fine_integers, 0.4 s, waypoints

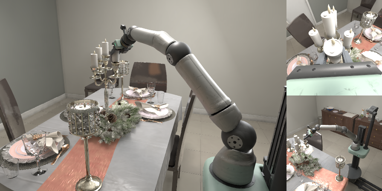R 706 -459 531, 69 -48 -54, -57 -82 0, 40. Base. Camera 209 733 680, 24 -92 -31, -97 -26 2
70589,-45851,53142,24152,-7524,13208,3966,0,0,0

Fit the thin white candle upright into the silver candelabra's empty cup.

70627,-45888,51778,24267,-7560,13054,2967,0,13,0
